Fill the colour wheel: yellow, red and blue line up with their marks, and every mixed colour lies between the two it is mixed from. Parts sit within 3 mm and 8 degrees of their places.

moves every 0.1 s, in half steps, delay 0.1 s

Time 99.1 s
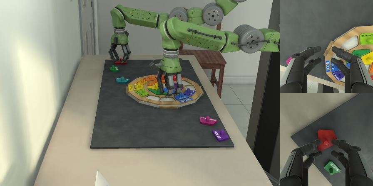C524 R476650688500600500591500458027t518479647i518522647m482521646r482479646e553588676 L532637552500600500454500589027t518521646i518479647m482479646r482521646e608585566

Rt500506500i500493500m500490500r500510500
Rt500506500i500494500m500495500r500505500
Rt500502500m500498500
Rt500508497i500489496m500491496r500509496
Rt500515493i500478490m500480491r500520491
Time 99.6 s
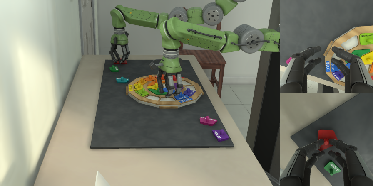C524 R475650688500600500591500458011t518487647i518514647m482513646r482487647e552588676 L532637552500600500454500589027t518521646i518479647m482479646r482521646e608585566

R504496500t500520490i500473485m500476487r500525487
R503490499t500518492i500475487m500483491r500518491
R503482497t500517492i500476488m500484492r500516492
R508468492500506500500t500515493i500478489m500485493r500515493 L506498496500498500500
R512456488500516500500t500514493i500479490m500487493r500513493 L510500491500494500500
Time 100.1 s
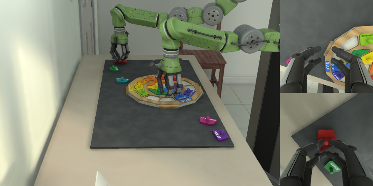C524 R475648688500600500591500458007t518489646i518512646m482506643r482495643e552587676 L532637552500600500454500589027t518521646i518479647m482479646r482521646e608585566

R518452475500532500500t500513494i500480491m500488494r500512494 L518500484500488500500
R525456463500546500500i500482492m500489495r500511495 L527502479500484500500
R535464450501558498500t500512495 L534504471500480500500
R543472436501566498500m500490495r500510495 L540504463500478500500
R550484426501570498500i500483492 L545504457500478500500
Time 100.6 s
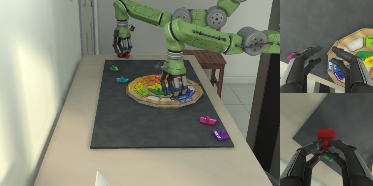C524 R480638680499600500572501430007t518489646i518512646m482506644r482495644e557589672 L537637548500600500444500583027t518521646i518479647m482479646r482521646e612587564

R556494422498570499500t500511495i500484493m500491496r500509496 L547502453500478500500
R560498419498570499500i500485493m500492496r500508496 L548500451500476500500
R562500420499570497500t500510496i500485494m500492497e546520466 L550498452500476500500e515508491
R562500420501570498500m500493497 L549498454500476500500
R564500419501570498500 L549500454500478500500
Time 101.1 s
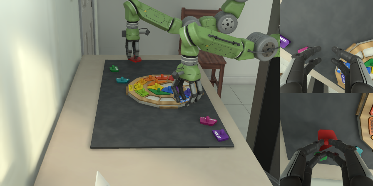C524 R495636660499600500515500401008t518489646i518512646m482506644r482494644e569597663 L549638536500600500428500569027t518521646i518479647m482479646r482521646e621591560

R566502420499570497500i500486494r500507497 L550502452501478498500
R566500420498570499500m500493497 L548498451498476499500
R568500421498570499500t500509496i500487494m500494497r500506497 L548500451498476499500
R569498419501570498500 L550500452500478500500
R569500417499570497500 L548498451500478500500
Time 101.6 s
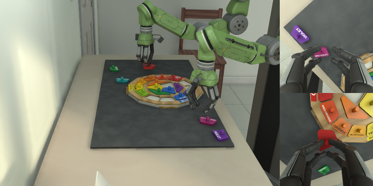C524 R512636639499600500453500412008t518488646i518512646m482506644r482494644e582602655 L562638523499600500415500552027t518521646i518479647m482479646r482521646e629593557

R570500420498570499500 L547498453501476498500
R566502424498570499500t500510496i500486494m500493497r500508497 L544498456499476497500
R561504431499568497500i500485494m500492497 L539500460498476499500
R554510443499562497500r500508496 L532504468500480500500
R544516456500554500500 L524508476500484500500
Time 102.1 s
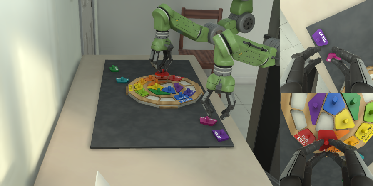C524 R529636618500600500409500458008t518488646i518512646m482506644r482494644e594602650 L573638511500600500405500532027t518521646i518479647m482479646r482521646e635594554

R528526471500540500500i500486495m500493497r500507497 L516516483498488499500
R516528483498524499500 L510526491498492499500
R508524492498512499500t500509496i500487494m500494497r500506497 L506524496500496500500
R503518499t500508497i500488495m500495498r500505498 L503516499
Ri500489495m500496498r500504498 L501508503
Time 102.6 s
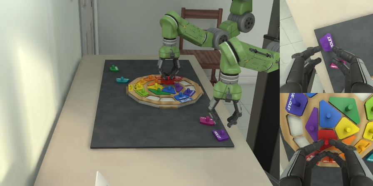C524 R536643610500600500401500489008t518489646i518512647m482506644r482494644e597608649 L577643506500600500403500522027t518521646i518479647m482479646r482521646e637598553

hold
Rt500508497
R504500502t500507497i500490496m500496498r500504498
hold
Rt500508497i500489496
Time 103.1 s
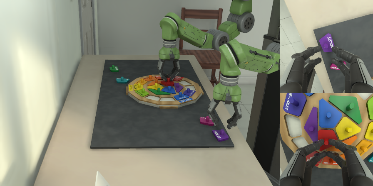C524 R536644610500600500401500489008t518488647i518512646m482507644r482494644e597609649 L577644506500600500403500522027t518521646i518479647m482479646r482521646e637598553

Rm500495498r500505498
R501498503
Ri500488495 L501498503
R501500503i500489495m500496498
hold
hold
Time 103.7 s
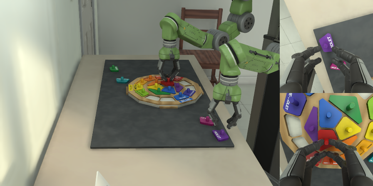C524 R536644611500600500401500489008t518488647i518512647m482506644r482494644e597609649 L577644506500600500403500523027t518521646i518479647m482479646r482521646e637598553

hold
R499500502 L502510501
R497502501 L503520499
L502516501
L502504501
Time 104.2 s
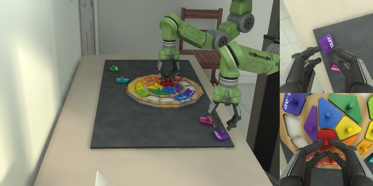C524 R536645611500600500401500489008t518488647i518513646m482507644r482494644e597609649 L577647506500600500403500523027t518521646i518479647m482479646r482521646e637600553

hold
hold
R501508503 L501508503
R502518501e500508500 L502516501
R502514501e502504501 L502514501
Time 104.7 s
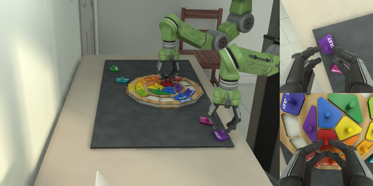C524 R536646611500600500401500489008t518488647i518513646m482507644r482494644e597610649 L577649506500600500403500522027t518521646i518479647m482479646r482521646e637600553

hold
hold
hold
Rt500504498i500494498m500497499r500502499 Lt500495500i500505500m500505500r500495500
Rt500499500i500499500m500499500r500501500 L502500501t500490500i500511500m500510500r500490500
R502496501i500501500m500501500r500499500 Lt500497499i500506498m500505499r500495499
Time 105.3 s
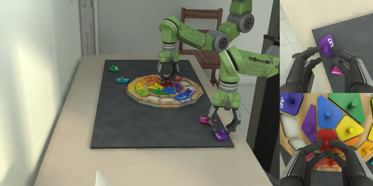C524 R536647611500600500401500489009t518488647i518513647m482507644r482494644e597610649 L577650506500600500403500523021t518518646i518481647m482481646r482519646e637601553

Rt500499500i500502500m500502500r500498500 Lt500488495i500518492m500518493r500482493
Rt500498500i500502500m500503500r500498500 Lt500497500i500503500m500503500r500497500
Rt500497500i500503500m500503500r500497500 Lt500503501i500496502m500500502r500500502
R499490502t500492500i500507500m500510501r500490501 Lt500496499i500507498m500502500r500498500
R499480502i500506500m500510502r500489502 Lt500485493i500523488m500519490r500481490
